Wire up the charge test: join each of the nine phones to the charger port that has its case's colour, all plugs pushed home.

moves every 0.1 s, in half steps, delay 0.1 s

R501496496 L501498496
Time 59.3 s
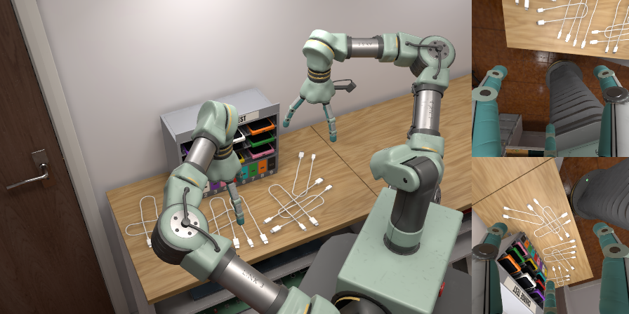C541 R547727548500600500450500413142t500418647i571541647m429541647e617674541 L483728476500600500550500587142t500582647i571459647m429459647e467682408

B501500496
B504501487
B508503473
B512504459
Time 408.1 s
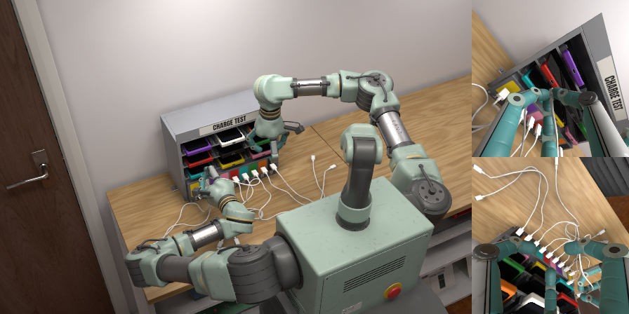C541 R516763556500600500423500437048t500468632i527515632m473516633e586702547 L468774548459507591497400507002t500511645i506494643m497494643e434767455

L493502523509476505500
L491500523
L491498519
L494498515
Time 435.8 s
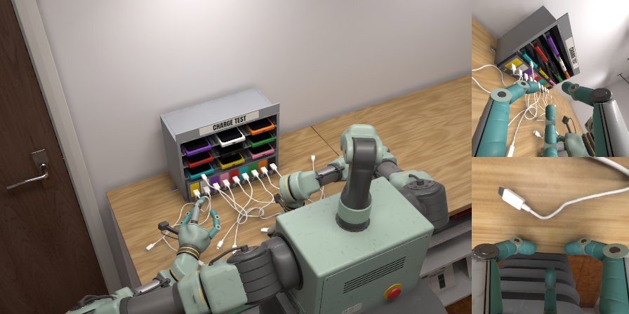C541 R531812508500600500600500496048t500468633i528516632m473516633e592760540 L468771509518500598500400500044t500530647i526485646m474485646e413746401

R498454500 L550488517e503520551
R491438505
R471436518500504500500
R447444533500506500500
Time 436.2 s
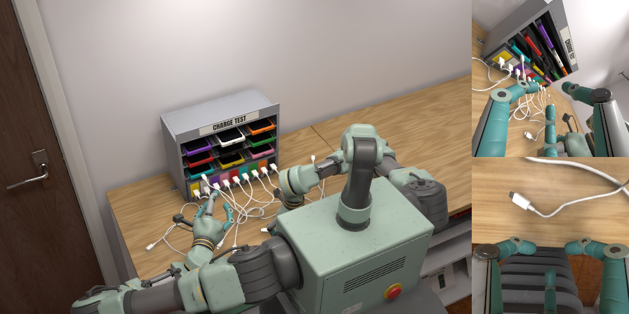C541 R530805509500600500600500496049t500468633i528516632m472516633e591755542 L475770513518501598500400501044t500530647i526485646m474485646e414750410

R420462547500508500500
R405478557500508500500e432488492
R411490554500508500500e437502487
R431494543500508500500
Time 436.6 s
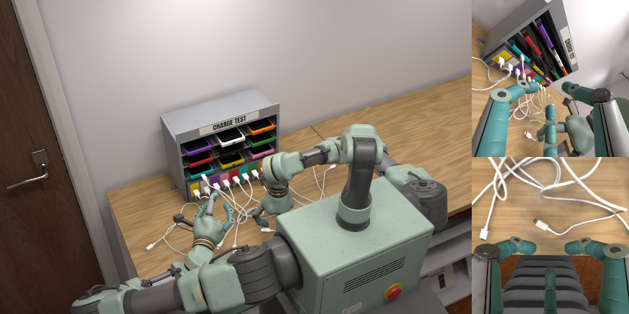C541 R517799516500600500600500491049t500468633i528516632m472516633e583749544 L476770513518501598500400501044t500530647i526485646m474485646e414750411

R458496526
R480496513
hold
hold
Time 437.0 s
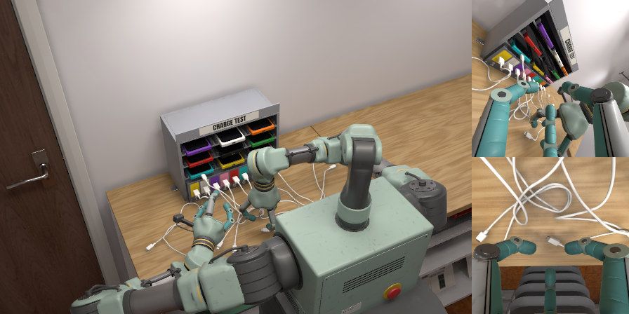C541 R510799521500600499599500488049t500468633i528516632m472516633e576749542 L475770513518501598500400501044t500530647i526485646m474485646e414751411

hold
R502522498t500501500i498499500m501499500
R504546499502498502500t500505500i496497500m504498500
R504562499
R506562499t500503500i496498500m504498500
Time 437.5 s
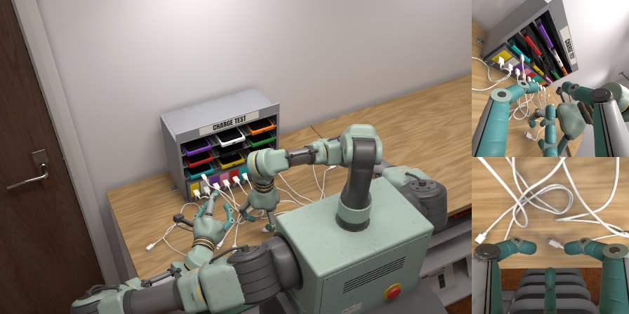C541 R510802521500600500599500489046t500469633i526515632m473515633e576751541 L475770513518501598500400501044t500530647i526485646m474485646e414750411

R504550499t500506500i496498500m504497500
R504538499t500506500i496498500m504497500
R502524498i496498500m504497500
R502514498t500503500i496498500m505498500
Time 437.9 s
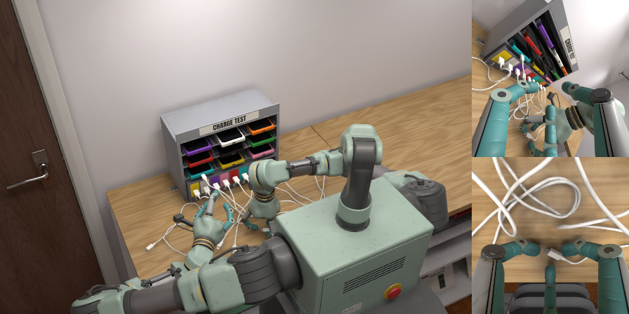C541 R510811521499600500599501489034t500476633i522513632m478512633e578759539 L476770513518501598500400501044t500530647i526485646m474485646e414750411

R502506500t500502500i496498500m505498500
Rt500503500i496498500m505498500
Rt500503500i496497500m504498500
Rt500503500i496497500m504498500
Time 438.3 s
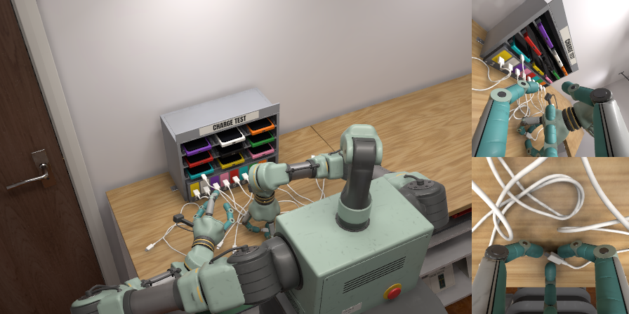C541 R510813521499600500599501489024t500479633i517510632m483510632e578760538 L475770513518501598500400501044t500530647i526485646m474485646e414750411

Rt500504500i496497500m504497500
Rt500504500i496498500m504498500
Rt500504500i500501500m499500500
Rt500500499i497499498m502499498
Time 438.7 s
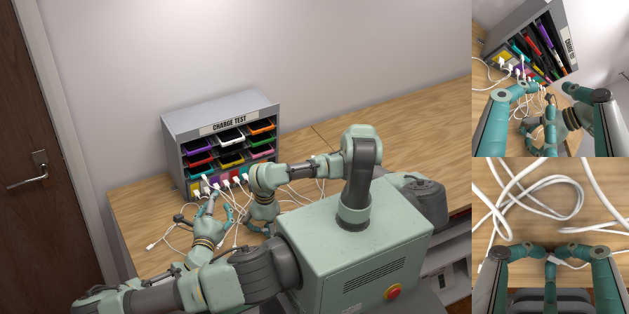C541 R510813521499600500599501489016t500483633i514508633m487508632e578760538 L476770513518501598500400501044t500530647i526485646m474485646e414750411

Rt500502497i494497496m506497496
Rt500504496i491495494m509495494
Rm508496495
Rt500503499m507498497
